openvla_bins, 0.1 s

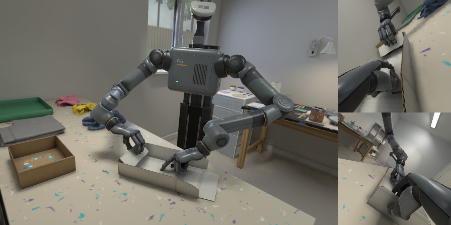R -143 163 861, 28 95 16, 89 -19 -41, 26, tips 17 26 123, 25 68 125, 6 68 124, -15 69 120. L 41 252 813, -22 94 27, 97 18 18, 0, tips 35 -77 94, 30 -117 117, 6 -40 65, -13 -38 60. Base. Camera 482, 7 -95 -31

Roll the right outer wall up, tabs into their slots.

129 129 128 128 128 128 28 128 128 128 128 128 128 128 128 128 128 128 128 129 128 128 128 128 128 0 128 128 128 128 129 128 128 128 128 128 128 128 128 128 128
